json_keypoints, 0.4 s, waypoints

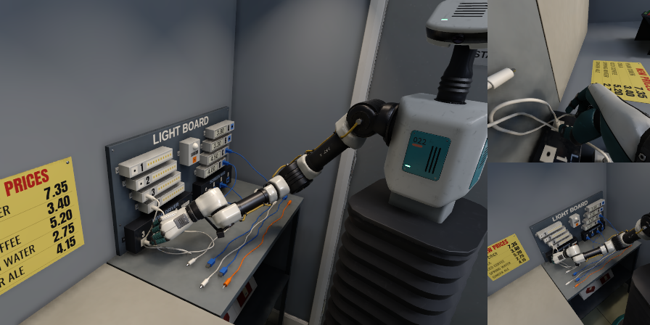R 472 -590 68, 29 -71 -64, 94 33 5, 13, tips 15 27 124, 15 66 125, 6 43 75, -10 40 66, -21 39 59. Base. Camera 900 193 701, -66 -65 -38, -71 70 6
{"arm": {"points": [437.5, -504.7, 144.8, 456.4, -595.7, 67.0, 487.3, -584.9, 68.8], "thumb": [14.9, 27.1, 124.4], "index": [15.3, 66.5, 125.1], "middle": [5.8, 43.3, 74.7], "ring": [-9.8, 39.9, 66.3], "little": [-21.2, 39.1, 59.3]}, "base": [0.0, 0.0, 0.000]}

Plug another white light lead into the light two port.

{"arm": {"points": [435.9, -498.5, 149.6, 453.3, -590.1, 72.1, 485.4, -578.9, 73.6], "thumb": [14.9, 27.0, 124.3], "index": [14.5, 67.7, 125.0], "middle": [5.7, 43.3, 74.8], "ring": [-9.8, 40.0, 66.3], "little": [-21.6, 40.0, 58.1]}, "base": [-0.1, 0.3, 0.000]}
